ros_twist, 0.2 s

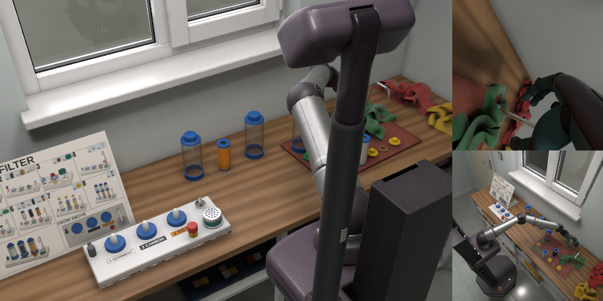R 637 -535 921, -40 -68 -62, 89 -44 -10, 56, tips 15 11 124, 24 82 125, 6 82 125, -10 40 66, -21 39 59. Base. Camera -507 595 1868, 70 -37 -61, -49 -87 -4

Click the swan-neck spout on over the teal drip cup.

twist: {linear: {x: 0.015, y: -0.068, z: -0.016}, angular: {x: -0.34, y: 0.00, z: 0.11}}
gripper: {position: 0.057}
thumb: {thumb_x: 0.000, thumb_y: 0.000, thumb_z: 0.000}
index: {index_x: 0.000, index_y: 0.000, index_z: 0.000}
middle: {middle_x: 0.000, middle_y: 0.000, middle_z: 0.000}
ring: {ring_x: 0.000, ring_y: 0.000, ring_z: 0.000}
little: {little_x: 0.000, little_y: 0.000, little_z: 0.000}
cmd_vel: {linear: {x: 0.000, y: 0.000}, angular: {z: 0.00}}
